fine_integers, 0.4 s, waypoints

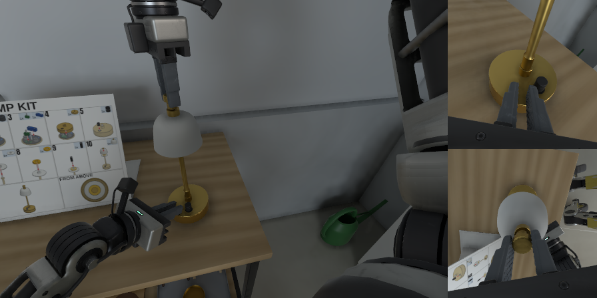R 442 -154 1119, 0 0 -100, -100 2 0, 24. L 423 -110 847, 34 -79 -51, -92 -39 -1, 12. Base. Head -34 36. Camera 112 -49 1245, 67 -45 -59, -56 -83 0
44180,-15450,111890,-21984,22425,22,2416,42299,-11011,84740,19429,-12971,11171,1237,0,0,0,-5940,6335

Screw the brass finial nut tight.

44173,-15431,111851,-18368,25460,-14,1526,42271,-10825,83775,19655,-13067,10911,1238,0,0,3,-5901,6333
